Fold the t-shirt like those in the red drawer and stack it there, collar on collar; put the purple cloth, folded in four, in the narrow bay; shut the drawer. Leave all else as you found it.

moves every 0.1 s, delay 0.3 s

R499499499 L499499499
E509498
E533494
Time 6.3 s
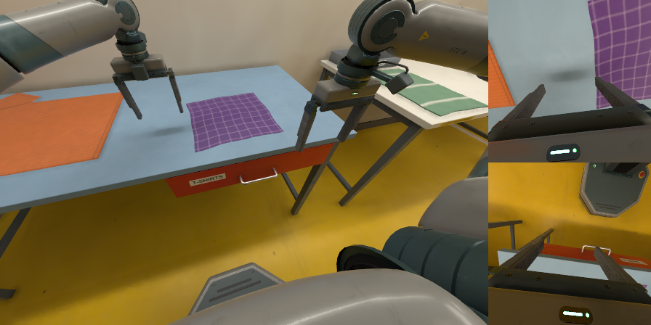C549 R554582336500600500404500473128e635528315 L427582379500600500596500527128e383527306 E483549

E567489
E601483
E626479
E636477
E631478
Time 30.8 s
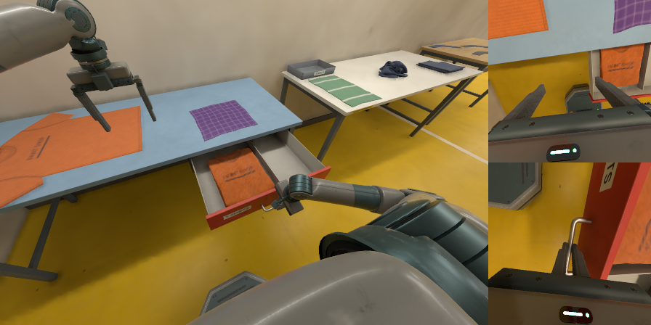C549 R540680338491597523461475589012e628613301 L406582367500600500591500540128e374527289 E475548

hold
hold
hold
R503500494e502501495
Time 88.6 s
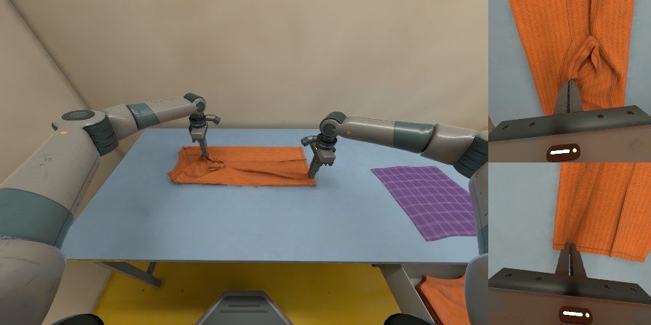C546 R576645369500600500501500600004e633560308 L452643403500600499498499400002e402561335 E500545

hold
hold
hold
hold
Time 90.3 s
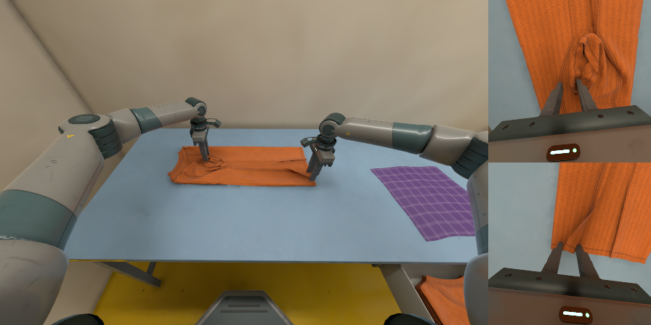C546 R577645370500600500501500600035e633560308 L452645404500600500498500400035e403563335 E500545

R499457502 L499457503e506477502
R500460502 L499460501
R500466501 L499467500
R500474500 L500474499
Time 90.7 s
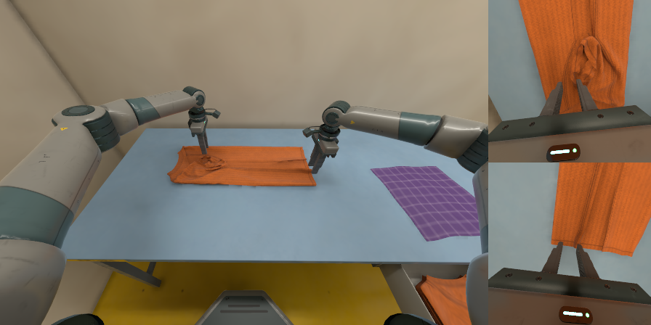C546 R576634372500600500501500600035e632555308 L452634406500600500498500400035e404557336 E500545

R499483499 L499483499
hold
R499496499
hold
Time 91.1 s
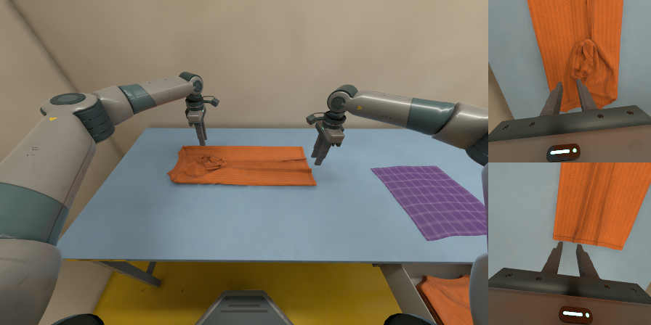C546 R577623373500600500501500600035e632550308 L452623407500600500498500400035e404550336 E500545

hold
hold
hold
L501503492500500500510
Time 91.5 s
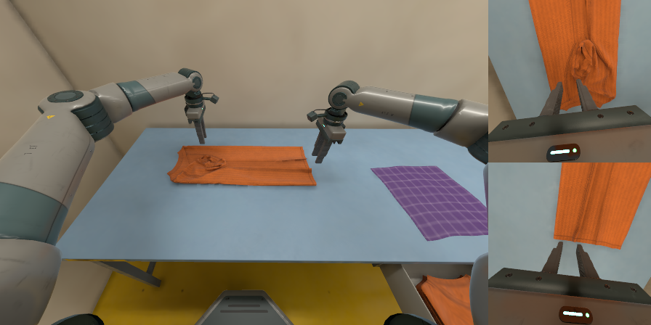C546 R576621373500600500501500600035e632549308 L452621407500600500498500400035e404549336 E500545

L502508486
L504516477
L505522471
L505528468
L506532469e485514494
Re498498502 L505536473
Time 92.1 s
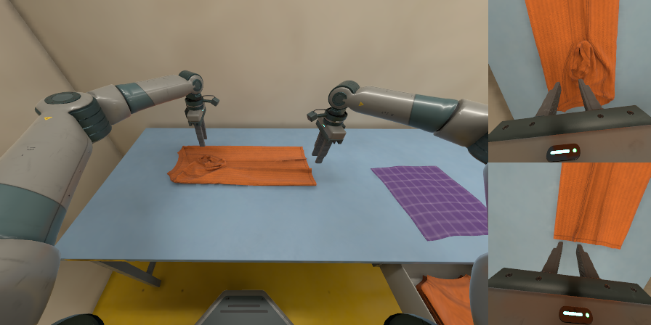C546 R576621373500600500501500600035e632549308 L453623404500600500498500400045e402550335 E500545

L505538477
L503539482
L502537486
L501530491
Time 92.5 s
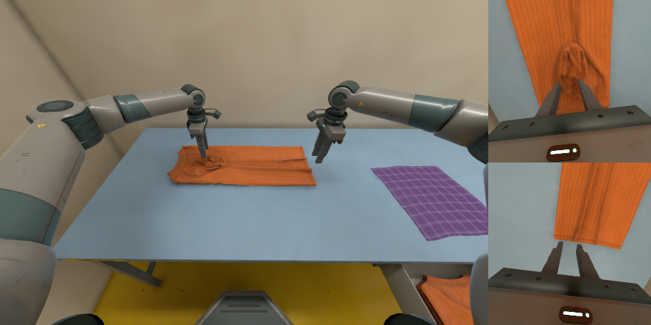C546 R577621373500600500501500600035e632549308 L454632395500600500498500400045e396554333 E500545

L501523494
hold
L500507498
hold
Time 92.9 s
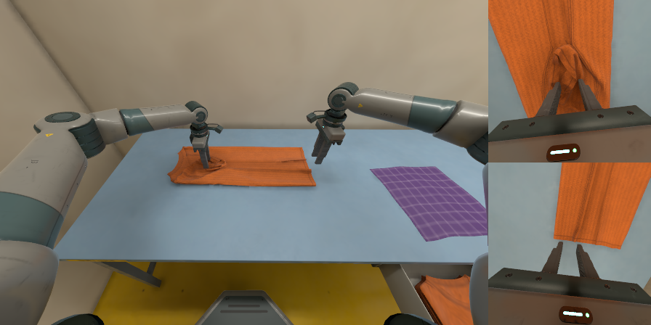C546 R577622373500600500501500600035e632549308 L455645390500600500498500400045e395561332 E500545

hold
hold
L500500498500500500494
hold
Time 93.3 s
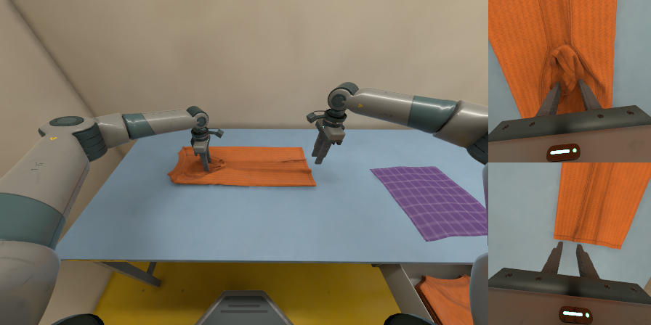C546 R576622373500600500501500600035e632549308 L455649390500600500498500400045e395563332 E500545

L500499498500500500494
hold
L499499499500500500494
hold
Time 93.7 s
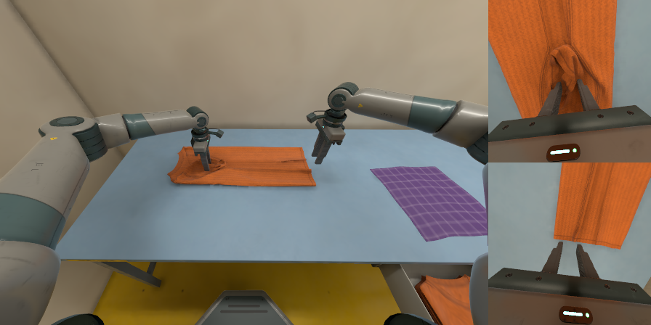C546 R577622373500600500501500600035e632549308 L455649390500600500498500400034e395563332 E500545

L499500499500500500494
hold
L500500499500500500494
hold
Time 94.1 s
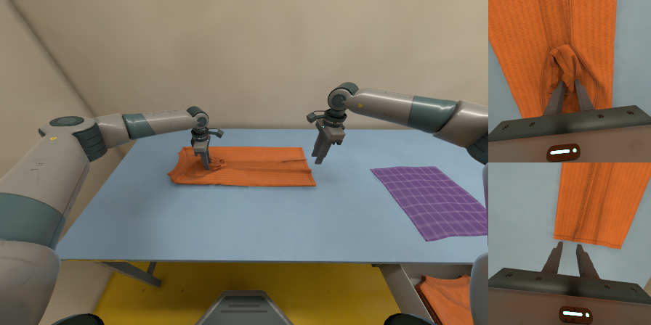C546 R577622373500600500501500600035e632549308 L455649390500600500498500400022e395563332 E500545

L500499499500500500494
hold
L499499499500500500497
hold
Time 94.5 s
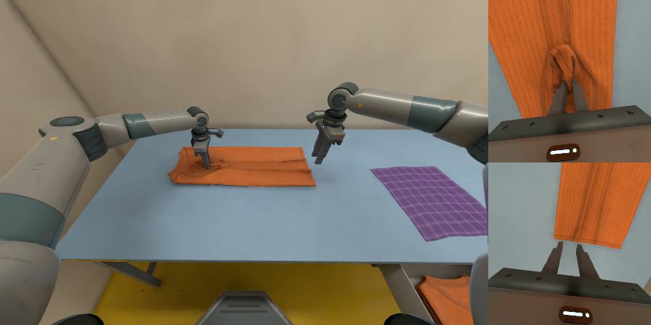C546 R577622373500600500501500600035e632549308 L455649390500600500498500400010e395563332 E500545

L499500499500500500497
hold
hold
hold
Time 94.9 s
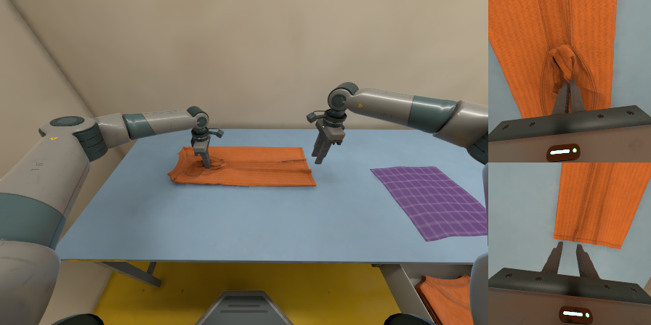C546 R577622373500600500501500600035e632549308 L455649390500600500498500400004e395563332 E500545

hold
L500499499500500499504
hold
hold
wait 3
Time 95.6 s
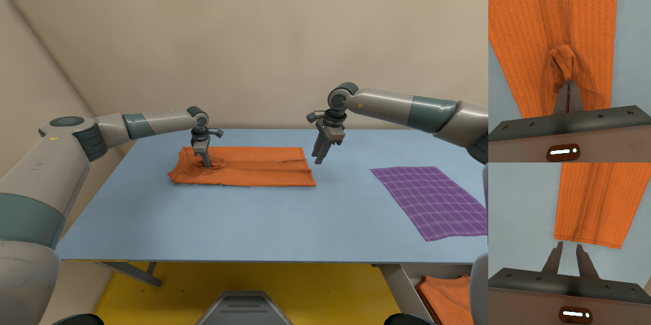C546 R577622373500600500501500600035e632549308 L455649390500600500498500400004e395563332 E500545

L499500506500500500540
L498501514500500500540
L498501521500500500540
L497500524500499500540
L497500524501500500540
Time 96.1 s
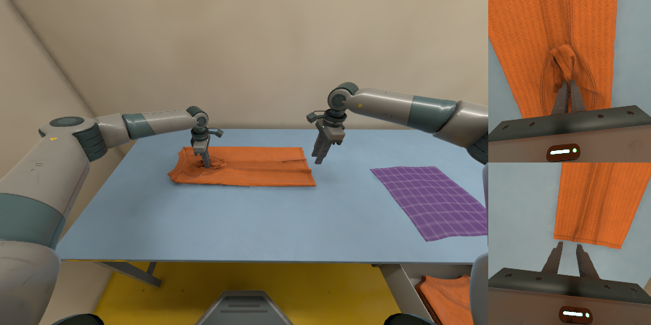C546 R577622373500600500501500600035e632549308 L455649391500600500498500400022e395563332 E500545

L497500522501500500534
L497500519
L498497516
L499484511
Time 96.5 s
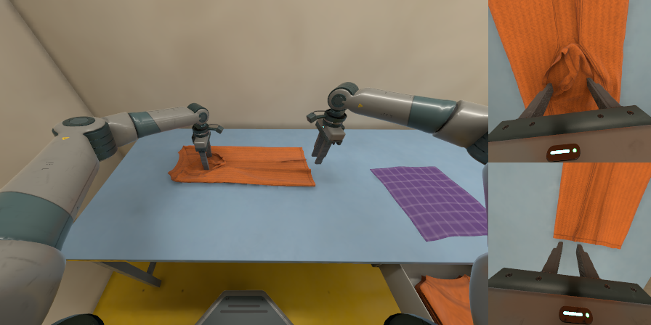C546 R576622373500600500501500600035e632549308 L455649398500600499499499400102e400564334 E500545

L499469508e507483504
L500452505
L500443502
L500441502
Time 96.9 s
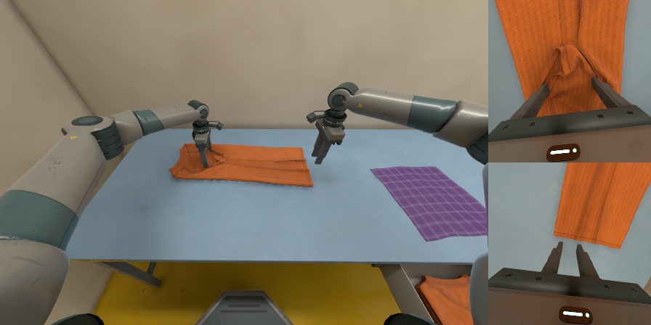C546 R576622373500600500501500600035e632549308 L454647403500600499498499400110e404564335 E500545

L500447501
L499463501
L499479500
hold
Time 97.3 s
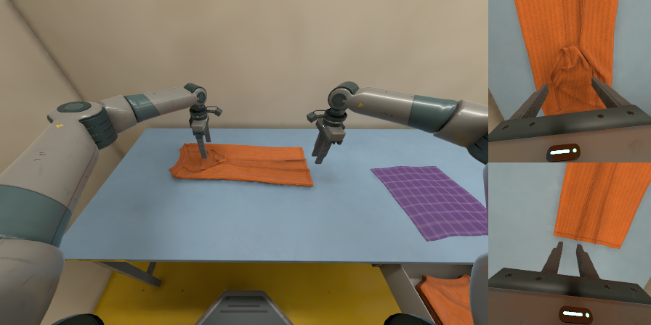C546 R576621373500600500501500600035e632549308 L455630404500600500498500400111e403555336 E500545

hold
hold
hold
R494499495500504500520 L505499497500504500460
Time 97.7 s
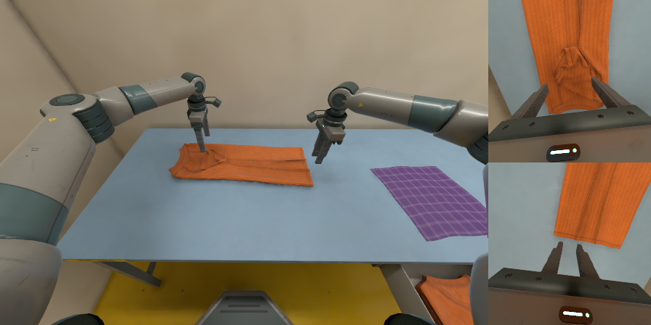C546 R577622373500600500501500600035e632549308 L455623405500600500498500400111e403551336 E500545

R488500491500509500500 L510500496500508500460
R479502486500514500500 L518501494500514500460
R473503482500519500500 L524502492500518500500e517500506
R468503480500521500500 L528503491500521500500
R466503478500523500500 L529503491500523500500
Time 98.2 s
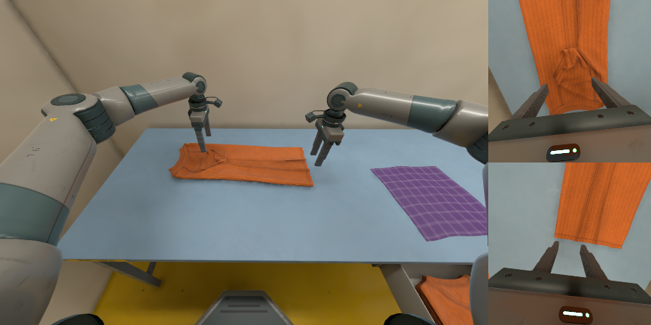C546 R575622371500600500506500600055e632549308 L456623404500600500494500400111e404551336 E500545

R465503478500523500500e489499510 L530503491500523500460
R465504478500524500500 L530502490500524500481
R466504477500523500500 L530502490500523500500
R465504477500523500500 L531503490500524500500
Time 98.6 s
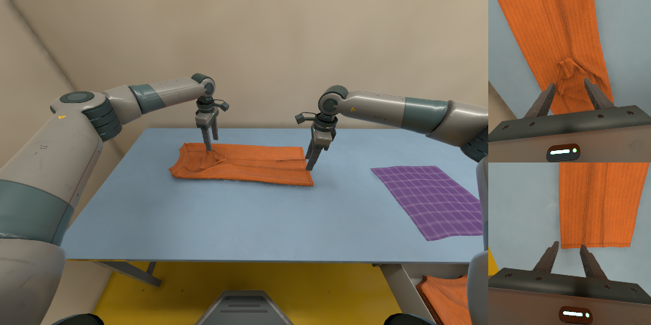C546 R565622366500600500528500596055e630549310 L465624402500600500472500404069e408550337 E500545

R465503478500523500500 L531503490500523500500
R465503478500524500500 L531503491500523499500
R465503478500524501500 L530503491501523499500
R466504478500524501500 L529502491501523499500
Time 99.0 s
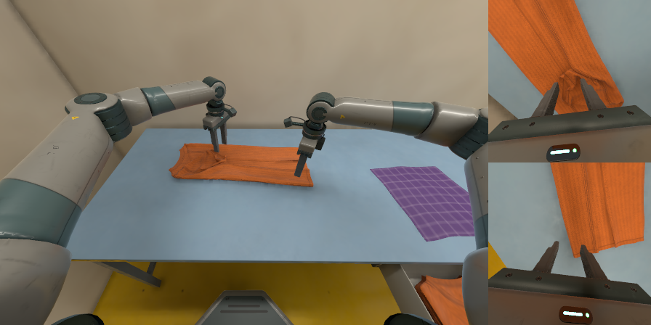C546 R555625360500600500551500586055e627550314 L474626399500600499449499414055e413552339 E500545

R466504478500523501500 L530502490501524500500
R466504477500523500500 L530502490500524500500
R465504477500523500500 L531503490500524500500
R465504477500523500500e474501516 L531503491500523500500e525502504
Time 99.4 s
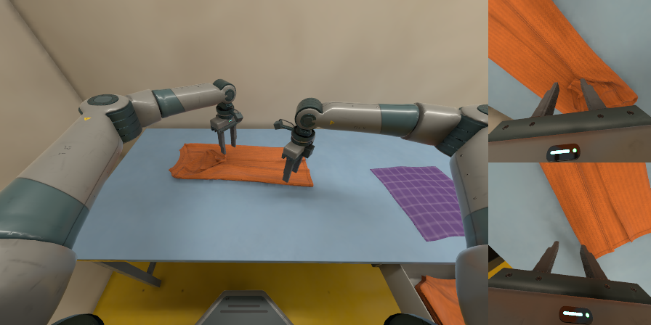C546 R544626353500600500571500570055e622551317 L484627396500600500429500429055e419553340 E500545

R465503478500523500500 L531503491500523500500
R466503478500524500500 L530502491500523500500
R466503478500524500500 L530502490500523500500
R466504478500523500500 L529503490500523500500
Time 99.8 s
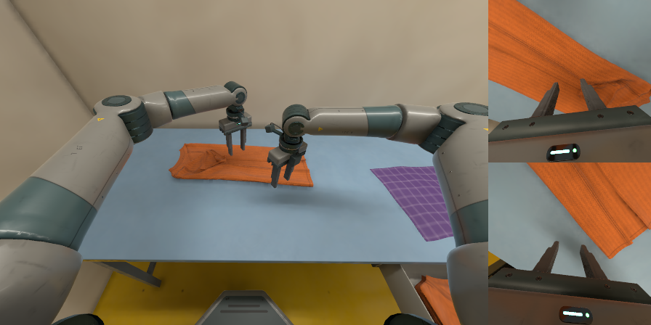C546 R533628347500600500586500551055e615552322 L493628394500600500414500450055e425554341 E500545

R467504479500522500500 L529503490500522499500
R470503481500520500500 L526502492500520499500
R475502484500516501500 L521501493500516499500
R481501487500512501500 L515500495500512500500
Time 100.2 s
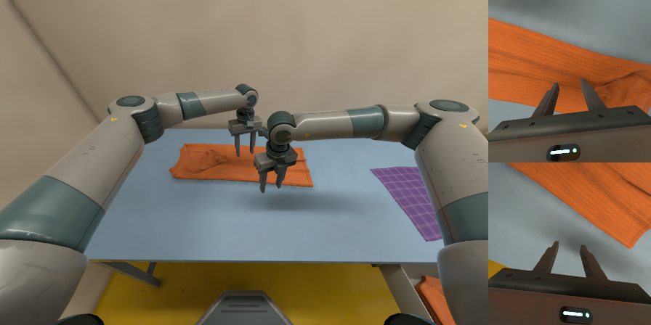C546 R523629341500600500596500528055e607552327 L503629391499600500404499472055e433555341 E500545

R489500492500508501500 L509500496501508500500
R494500495500504500500
hold
hold
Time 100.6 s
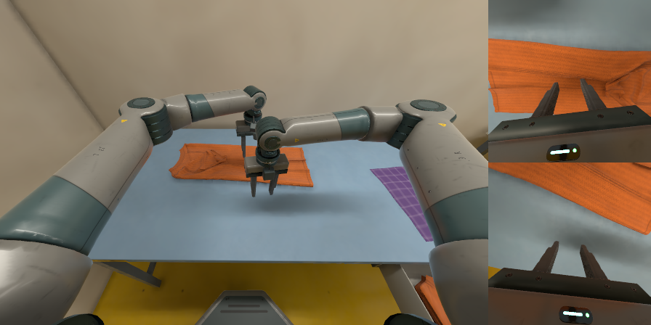C546 R516630336500600500599500511055e600554330 L509630389500600499401500489055e438556341 E500545

hold
hold
hold
B502497498
B510490493
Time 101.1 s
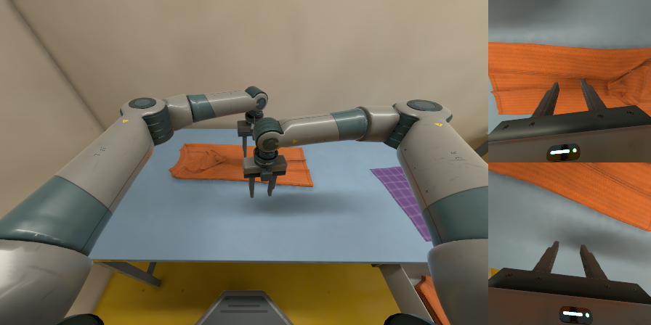C546 R515630336500600500600500508055e599554331 L510630389500600500400500492055e439556341 E500545

B520480486
B530469479
L505502502499500501500 B537461473
B542456470
B543454469
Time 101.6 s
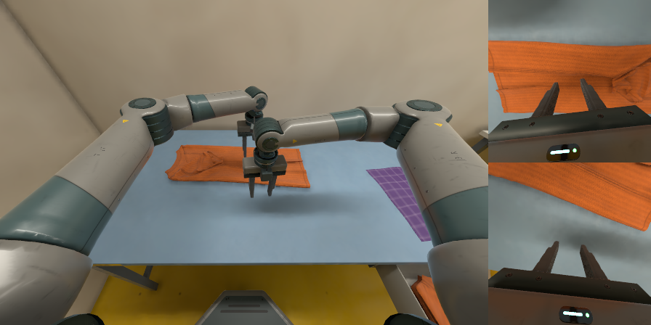C545 R515630337501600501600499509055e600554333 L511630390501600501400501492055e441556343 E500545

B541456471
B535462474
B528471479
B519481486
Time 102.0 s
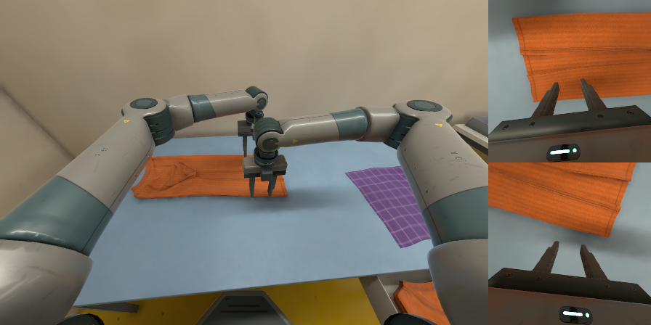C546 R515631336500600500600500508055e598554330 L510631389500600500400500492055e439556341 E500545

B509492493
hold
hold
hold
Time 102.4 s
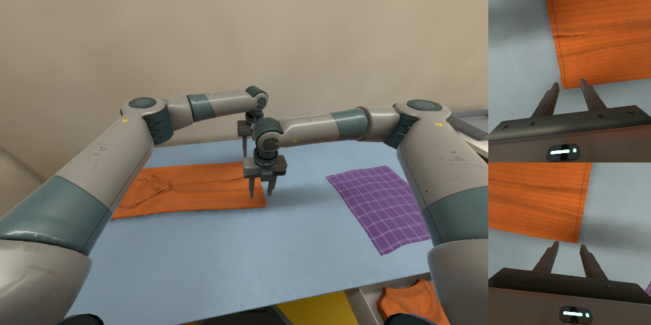C546 R514630335499600500600501508055e597554330 L509630388499600500400499492055e437556340 E500545

hold
hold
hold
hold
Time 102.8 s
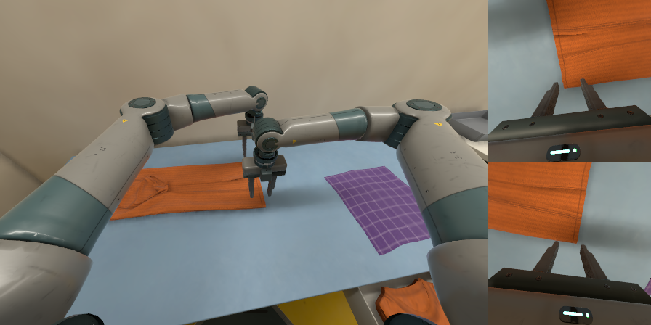C545 R515630336500600500600500509055e599554331 L510630389500600500400500492055e440556342 E500545

hold
R497503500 L496503500
R495508502 L494508502
R492515504 L491515504
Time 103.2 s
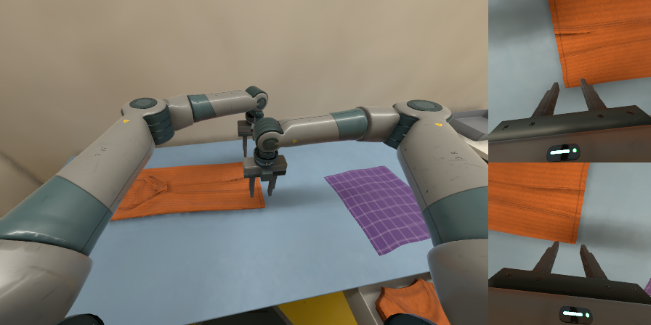C546 R515630336500600500600500509055e599554331 L510630389500600500400500492055e439556341 E500545

R490519505 L489519504
R489523505 L488523504
R490525504 L490525503
R493527503 L493526502
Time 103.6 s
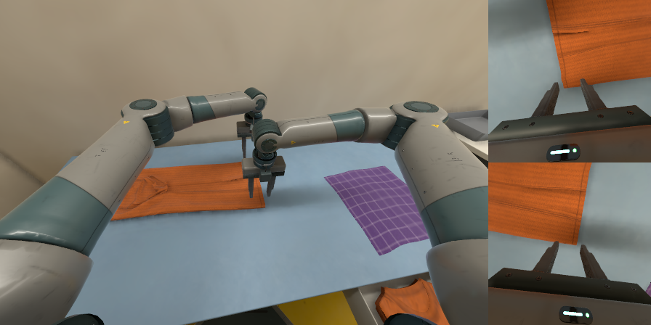C546 R514632336500600500600500508055e597555331 L509632390500600500400500492055e439557341 E500545

R496527501 L496527501
R498526500 L497526500
R499524499 L499524499
R499519499 L499520499
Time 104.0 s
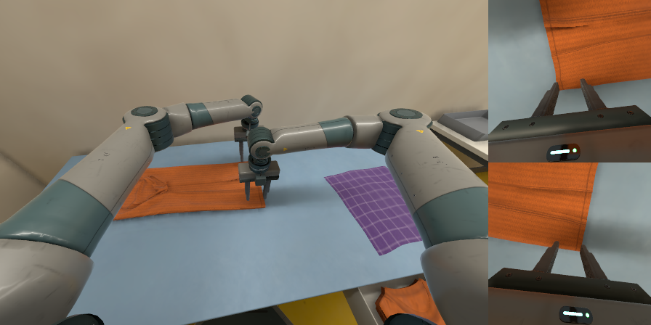C546 R511640338500600500600500509055e594561332 L506640391500600500400500492055e438562341 E500545

R499515499 L499514499
L499508499
R500504499
hold
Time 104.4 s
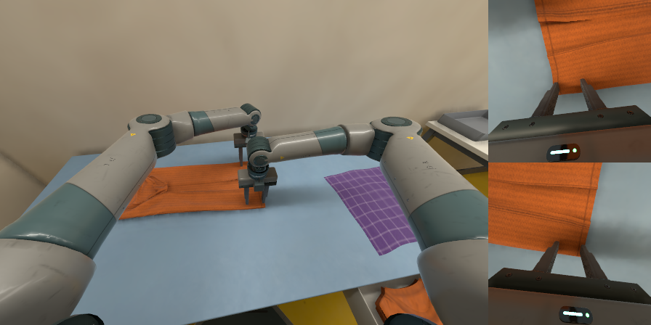C546 R510648338500600500600500509055e594566332 L505648391500600500400500492055e438567341 E500545

hold
R500501499500500500497 L499501499500500500497
R500501499500500500508 L499500499500500500508
R500501499500500500497 L499500499500500500497
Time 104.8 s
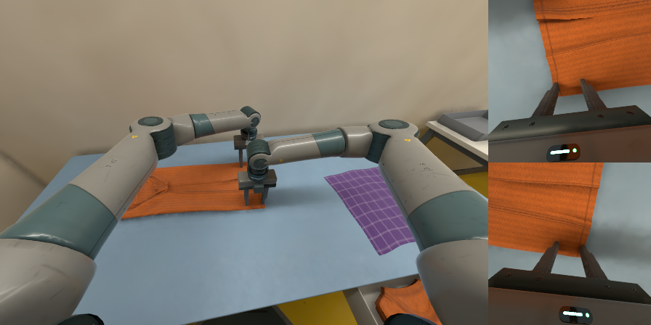C545 R510650339500600500600500509055e593567332 L505650392500600500400500492055e438568341 E500545

hold
R500501499500500500497 L500500499500500500497
hold
R500501499500500500497 L500501499500500500497
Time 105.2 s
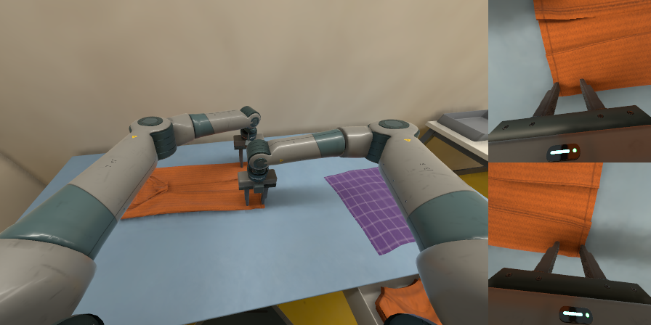C545 R510650339500600500600500509050e593567332 L505650392500600500400500492049e438568341 E500545

hold
R500501499500500500497 L499501498500500500497
hold
R500501499500500500497 L499500498500500500497
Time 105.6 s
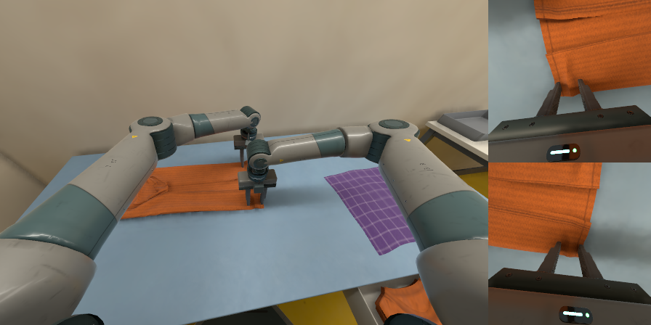C546 R511650339500600500600500509044e593567332 L505650392500600500400500492044e438568341 E500545

hold
R500501499500500500497 L499500499500500500497
hold
R500501499500500500497 L500501499500500500497
